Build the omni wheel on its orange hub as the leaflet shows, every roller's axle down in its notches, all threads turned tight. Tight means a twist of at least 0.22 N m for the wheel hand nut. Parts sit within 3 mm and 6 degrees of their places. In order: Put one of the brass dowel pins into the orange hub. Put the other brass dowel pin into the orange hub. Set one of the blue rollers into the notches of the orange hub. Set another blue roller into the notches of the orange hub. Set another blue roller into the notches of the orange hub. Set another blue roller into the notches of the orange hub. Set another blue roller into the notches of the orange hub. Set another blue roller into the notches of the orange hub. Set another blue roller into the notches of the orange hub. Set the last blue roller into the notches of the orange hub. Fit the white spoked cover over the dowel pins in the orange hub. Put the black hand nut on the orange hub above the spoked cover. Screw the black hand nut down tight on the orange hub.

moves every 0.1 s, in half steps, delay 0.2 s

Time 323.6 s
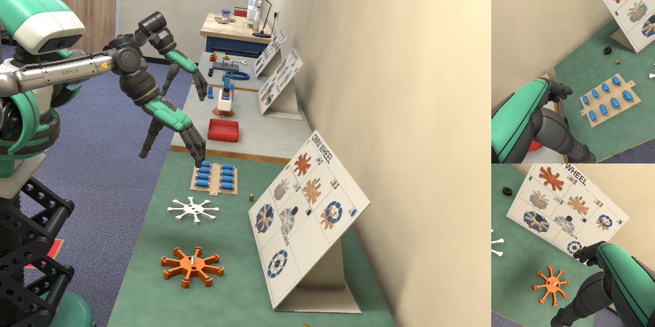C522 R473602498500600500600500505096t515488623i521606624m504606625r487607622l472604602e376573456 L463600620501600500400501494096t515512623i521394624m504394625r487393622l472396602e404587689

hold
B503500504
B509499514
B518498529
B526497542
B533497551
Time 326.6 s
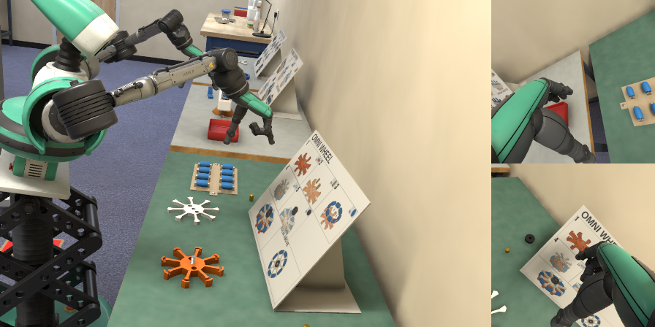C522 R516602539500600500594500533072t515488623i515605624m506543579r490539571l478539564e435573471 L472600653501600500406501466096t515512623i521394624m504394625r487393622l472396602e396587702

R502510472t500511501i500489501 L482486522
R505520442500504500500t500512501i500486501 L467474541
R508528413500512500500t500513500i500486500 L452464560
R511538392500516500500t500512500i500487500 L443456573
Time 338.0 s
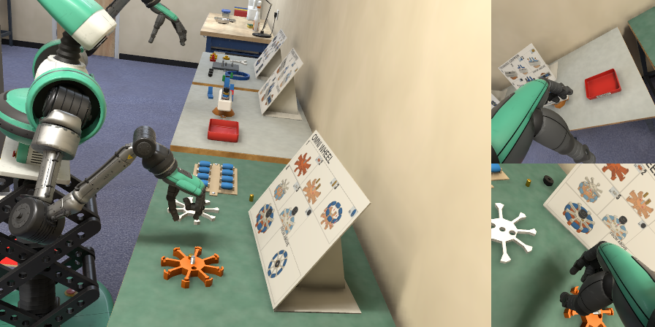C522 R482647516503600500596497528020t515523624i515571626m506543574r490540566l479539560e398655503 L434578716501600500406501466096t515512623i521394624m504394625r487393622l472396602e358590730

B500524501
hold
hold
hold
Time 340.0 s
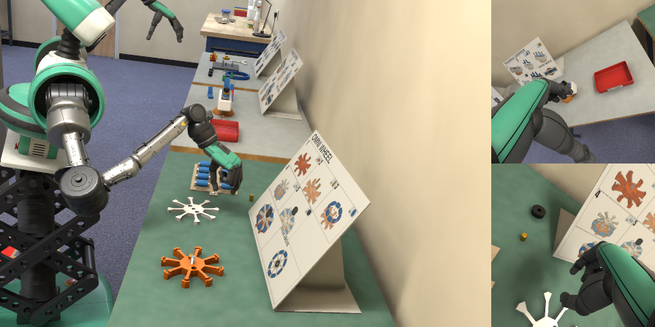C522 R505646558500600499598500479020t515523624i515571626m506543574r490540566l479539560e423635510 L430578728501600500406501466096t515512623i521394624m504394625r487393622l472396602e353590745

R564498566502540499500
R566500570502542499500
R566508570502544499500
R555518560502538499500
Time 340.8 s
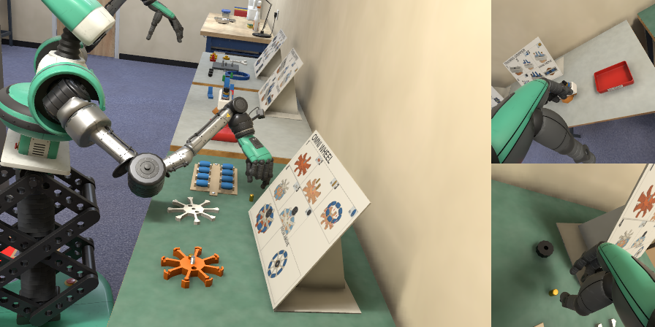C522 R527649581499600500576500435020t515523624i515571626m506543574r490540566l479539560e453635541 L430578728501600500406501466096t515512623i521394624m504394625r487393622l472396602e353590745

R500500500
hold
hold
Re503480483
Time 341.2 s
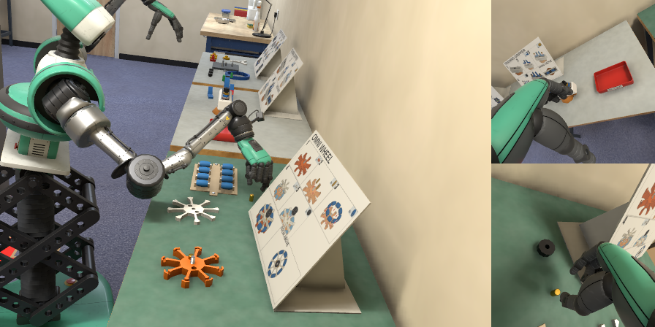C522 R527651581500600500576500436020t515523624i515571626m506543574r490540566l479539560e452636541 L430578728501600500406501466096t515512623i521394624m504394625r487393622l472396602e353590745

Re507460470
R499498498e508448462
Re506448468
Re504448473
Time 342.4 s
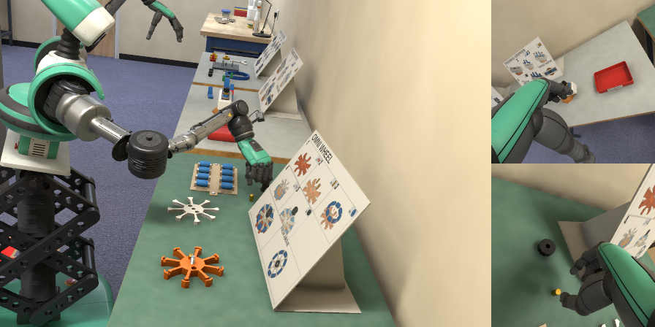C522 R527651581500600500576500436020t515523624i515571626m506543574r490540566l479539560e455616531 L430578728501600500406501466096t515512623i521394624m504394625r487393622l472396602e353590745

R486530512t500505500i500494500
R487538511t500505500i500494500e496508496
R496532504t500505500i500494500
R500526500t500505500i500494500
R499520498t500504500i501493500
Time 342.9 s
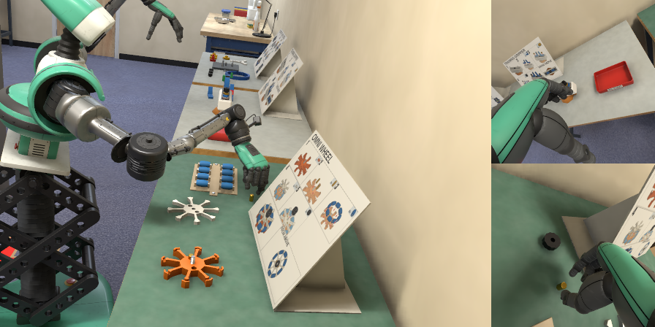C522 R525656583500600500577500436013t515527624i515566626m506543574r490540566l479539560e454618530 L430578728501600500406501466096t515512623i521394624m504394625r487393622l472396602e353590745

Rt500505500i501493500
Rt500505500i501493500
Rt500505500
Rt500504499i501494498l500500499
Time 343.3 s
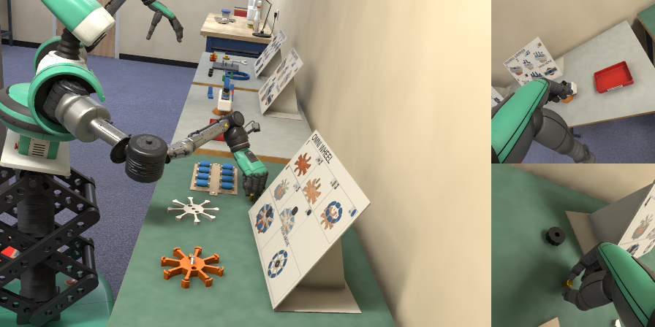C522 R525660582500600500576500436004t515532625i516558626m506543574r490540566l479539560e454619530 L430578728501600500406501466096t515512623i521394624m504394625r487393622l472396602e353590745

Rt501509497i502489496m500500497r500500497l501501498
R500496500t501513495i502486494l501500497
R500480500m500500497r500500497l501500497
R498458496502498499500t502515495i502486495m500500497r500500497
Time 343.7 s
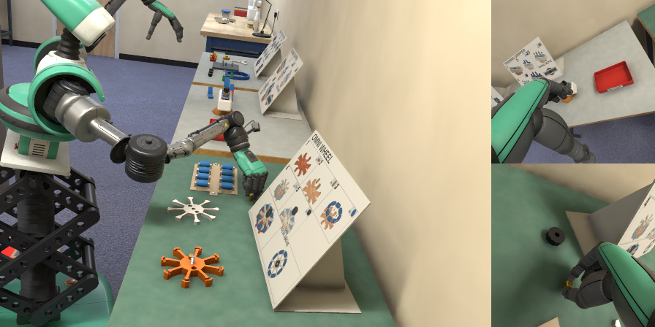C522 R525660582500600500576500436002t515533625i517556626m506543574r490540565l479539559e454619530 L430578728501600500406501466096t515512623i521394624m504394625r487393622l472396602e353590745

R489434474502492499500m500500497r500500497l501500497
R479426441500486500500m500500497r500500497
R469442402500482500500
R459470377500478500500m500500497r500501497l500500498
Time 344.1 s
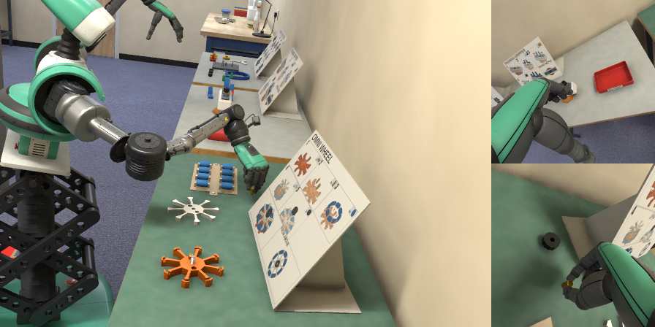C522 R524653581500600501578500437001t514534624i516555626m506544569r490540561l479539556e453616528 L430578728501600500406501466096t515512623i521394624m504394625r487393622l472396602e353590745

R454490364500476500500
R454496364500476500500
R455496366500476500500m500500497r499501498l500501499
R455496366500476500500
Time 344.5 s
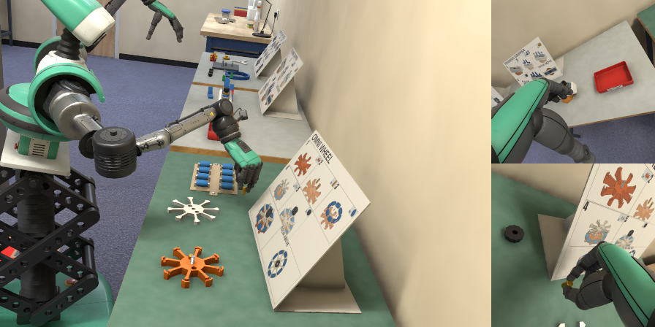C522 R517645559501600501586500449001t514534624i516555626m507544566r491541558l479539553e436608509 L430578728501600500406501466096t515512623i521394624m504394625r487393622l472396602e353590745

R454496364500476500500e371436466
R454496362501476502500t503514496m500501499r500502499l500501499
R456496363501476502500
R456496363500476500500
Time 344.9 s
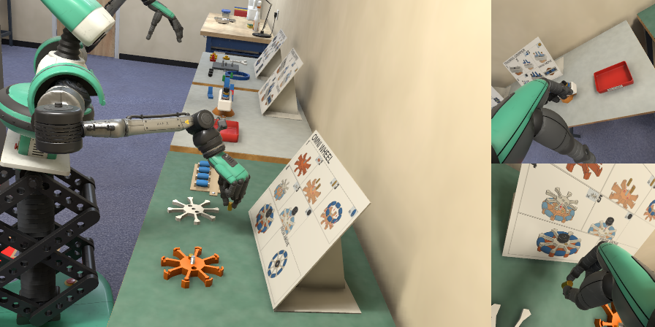C522 R508644532500600500593500464001t514534624i516555626m507544563r490541557l479540552e410593497 L430578728501600500406501466096t515512623i521394624m504394625r487393622l472396602e353590745

R456496363500476500500
R456498363500476500500e440502501
R460504375499478498500
R465516394499482498500
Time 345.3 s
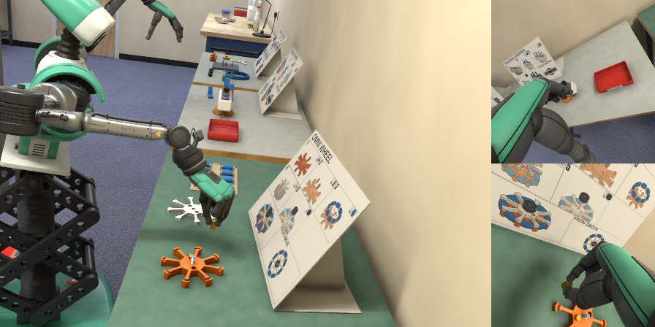C522 R499644504500600500598500480001t515534624i516555626m507545563r490543556l478541551e391587497 L430578728501600500406501466096t515512623i521394624m504394625r487393622l472396602e353590745

R478528433500488500500
R492532470
R500522496
hold
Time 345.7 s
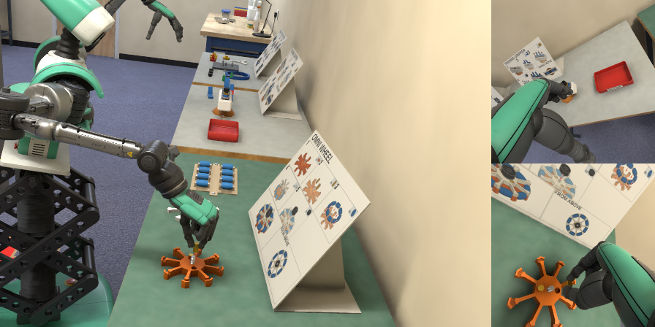C522 R492647483500600501600500492001t515534624i516555626m507545563r490543556l478541551e385590496 L430578728501600500406501466096t515512623i521394624m504394625r487393622l472396602e353590745

R498500501
hold
hold
hold
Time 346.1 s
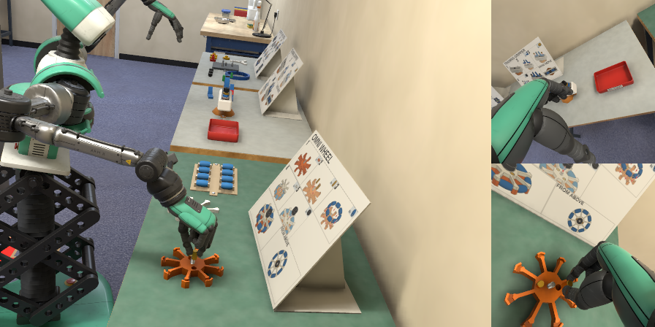C522 R492650482500600501600500493001t515534624i516555626m507545563r490543556l478541551e385591496 L430578728501600500406501466096t515512623i521394624m504394625r487393622l472396602e353590745

hold
hold
R498500501
hold
R500500500
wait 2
R501506502499500498500
R499514503498500496500
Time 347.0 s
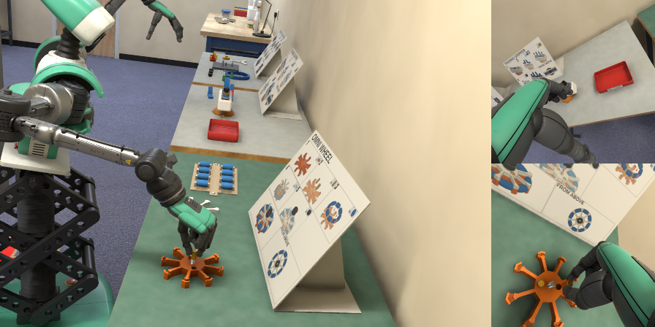C522 R492650482500600501600500493001t515534624i516555626m507545563r490543556l478541551e385590496 L430578728501600500406501466096t515512623i521394624m504394625r487393622l472396602e353590745

R499520503498500496500
R499518503497500495500
R501516502
R500512500
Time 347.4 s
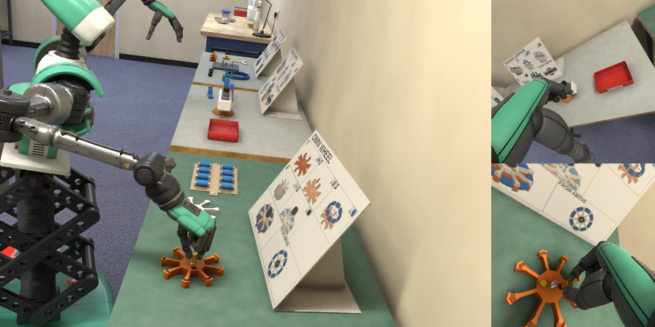C522 R492653483502600499600498493001t515534624i516555626m507545563r490543556l478541551e385591496 L430578728501600500406501466096t515512623i521394624m504394625r487393622l472396602e353590745

R504510498
R503510496
R503508496
R499508498
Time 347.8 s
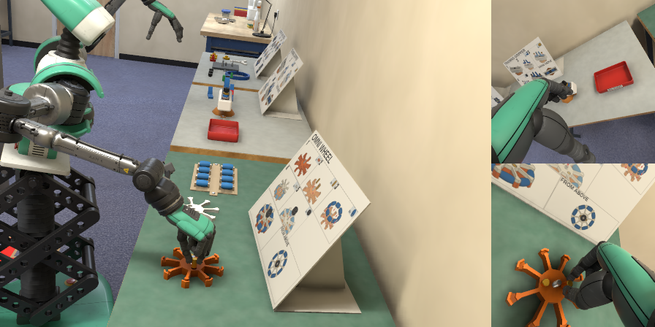C522 R493655482503600499600496493001t515534624i516555626m507545563r490543556l478541551e385591496 L430578728501600500406501466096t515512623i521394624m504394625r487393622l472396602e353590745

R500508500
R498508501
Rt504515496l500501500
hold
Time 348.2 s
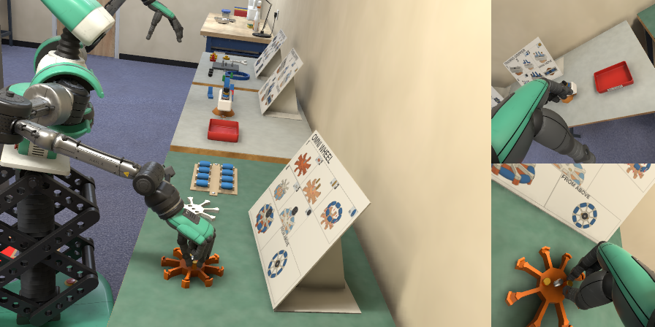C522 R493657482504600499600496493001t515534624i516555626m507545563r490543556l478541551e385591496 L430578728501600500406501466096t515512623i521394624m504394625r487393622l472396602e353590745

hold
hold
Rt501507498i501493498
R500502500t499500500i500499500
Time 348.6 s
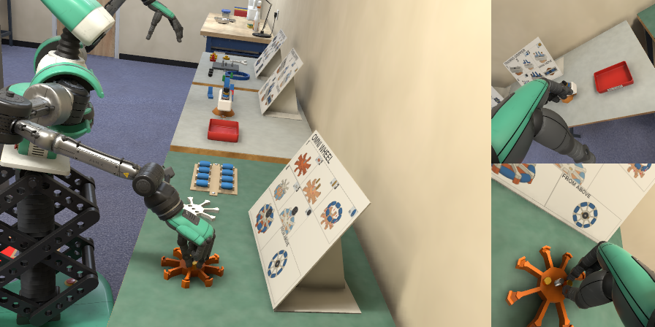C522 R492657482504600499600496493001t516534625i516556626m507545563r490543556l478542551e385591496 L430578728501600500406501466096t515512623i521394624m504394625r487393622l472396602e353590745

Rt500499500i500501500
Rt500498500
R500502500t500497500i500501499
R500498500t500496500i500502499
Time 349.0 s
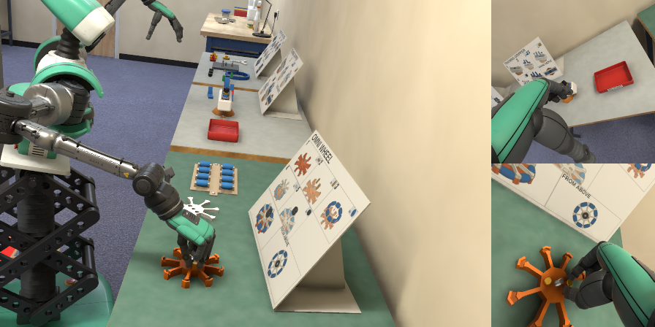C522 R493657482504600499600496493003t515533625i516558627m507545563r490543556l478542551e386591496 L430578728501600500406501466096t515512623i521394624m504394625r487393622l472396602e353590745

R500482500t500490500i499510499m500499504r500498503l501498502
R499466507500498500500t500484499i499515499r500499503l500499503
R499454538500484500500t500491500i499512500m500498505r500498506l501498506
R495454576500468500500t500497500m500500506r500500504l500500504
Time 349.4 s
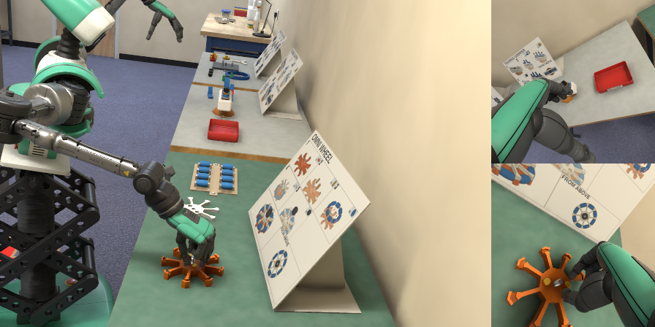C522 R493656482503600499600497493012t515527625i515564625m507544565r490542557l478541552e385591496 L430578728501600500406501466096t515512623i521394624m504394625r487393622l472396602e353590745

R496466609501454502500t500502500i500501500m500500506r500500502l500500502
R494482626501446502500m500501505r500500502l500500502
R495492632501442502500e509520496
R494494635501442502500r500500502e520522495
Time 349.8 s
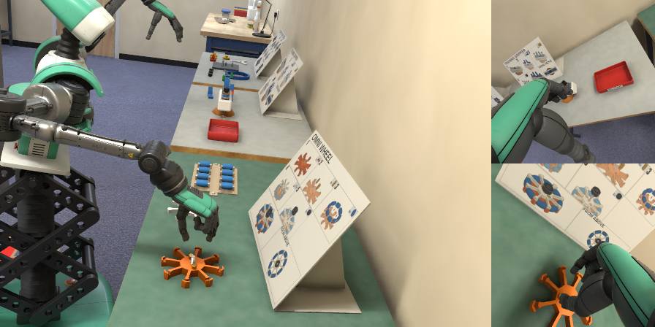C522 R492648498503600499599497516022t515521624i515572625m507543572r490542562l478540556e383591497 L430578728501600500406501466096t515512623i521394624m504394625r487393622l472396602e353590745

R494494635501444502500r500500502l501500501
R494494635501444502500
R494494635503444501500l500500501
R494496635503442501500r500499501
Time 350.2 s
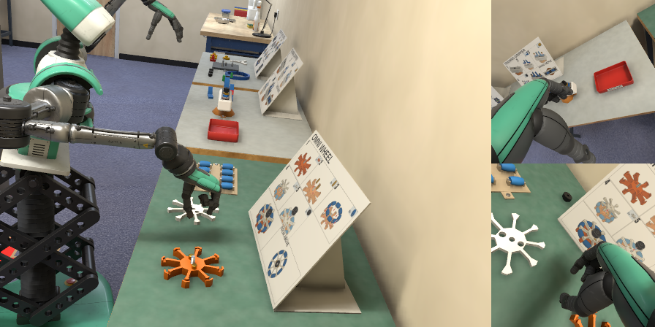C522 R490647525502600500585498553022t515521624i515572625m507544574r490541565l479540559e387594496 L430578728501600500406501466096t515512623i521394624m504394625r487393622l472396602e353590745

R495494632501442502500
R495494632500444500500
R495494632500444500500
R493494633500444500500
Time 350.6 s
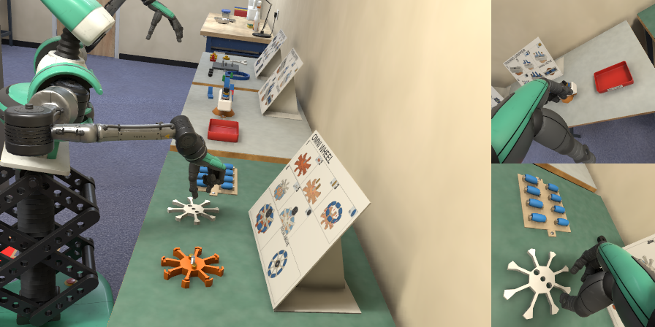C522 R489646552501600501558499582022t515521624i515572625m507544574r490540566l478540559e399596495 L430578728501600500406501466096t515512623i521394624m504394625r487393622l472396602e353590745

R493496633499444503500
R495498628500446500500
R495506612500450500500
R496516587500458500500
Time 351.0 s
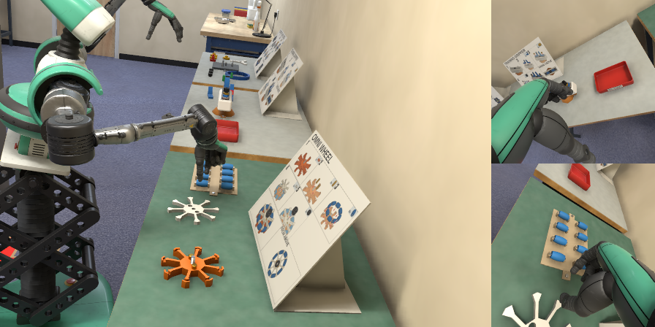C522 R488645579500600500522500597022t515521624i515572625m507544574r490540566l478540559e419600500 L430578728501600500406501466096t515512623i521394624m504394625r487393622l472396602e353590745

R496526551500474500500
R498528519
R499520503
hold
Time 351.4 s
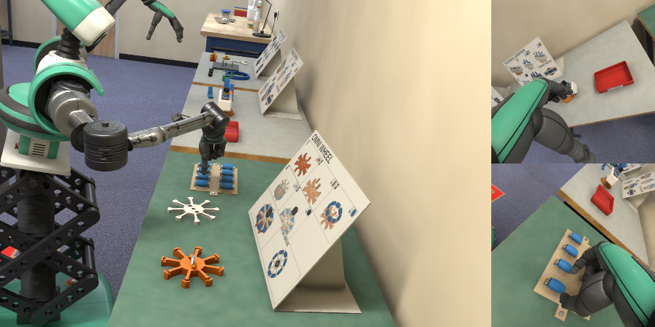C522 R487649594500600500497500600022t515521624i515572625m507544574r490540566l478540559e435605508 L430578728501600500406501466096t515512623i521394624m504394625r487393622l472396602e353590745

hold
hold
R498514501t500504500i500496500
R495530503
R494538501t500504500i500496500
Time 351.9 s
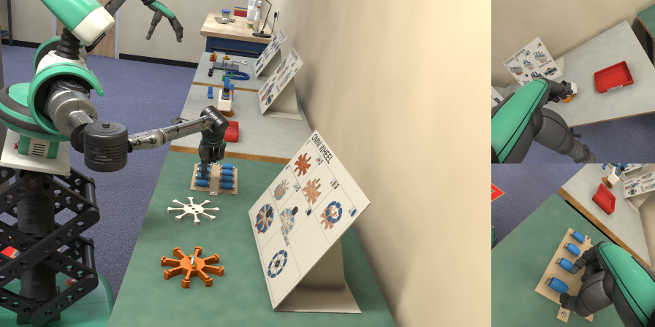C522 R487650594500600500498500600022t515521624i515572625m507544574r490540566l478540559e435605508 L430578728501600500406501466096t515512623i521394624m504394625r487393622l472396602e353590745

R498536501t500504500i500496500
R500530500i500496500e500498500
R500524500t500503500i500496500
Rt500504500i500496500
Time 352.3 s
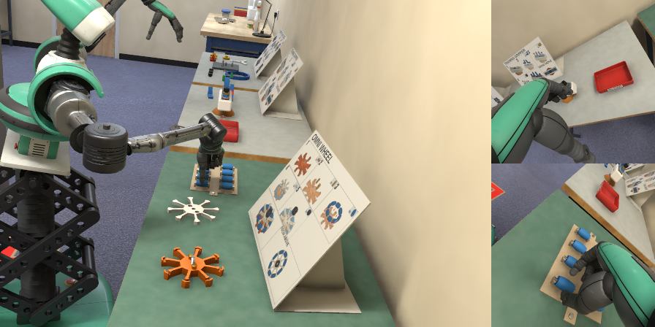C522 R487657595500600500498500600015t515526624i515568625m507544574r490540566l478540559e435606508 L430578728501600500406501466096t515512623i521394624m504394625r487393622l472396602e353590745

Ri500496500
Rt500504500i501495500
R500498500t500503499i501495499
R500488500t500509497i501491497m500500497r500500497l501500498
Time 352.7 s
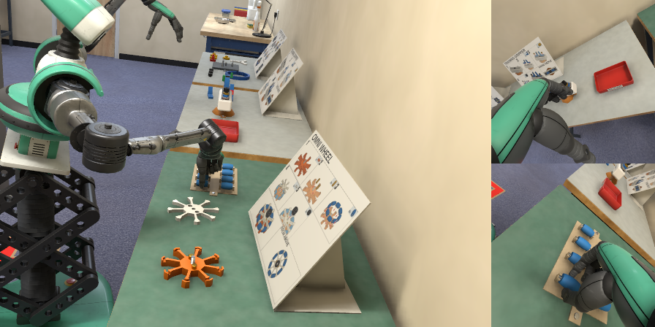C522 R487660595500600500498500600010t515529624i515564626m507544574r490540566l478540559e435606508 L430578728501600500406501466096t515512623i521394624m504394625r487393622l472396602e353590745

R499474498501504502500t501514496i502487495
R501454488501522502500m500500497r500500497l501500497
R502442472500542504500t501514496i502487496m500500497r500500497
R505448437500558504500m500500497l501500498
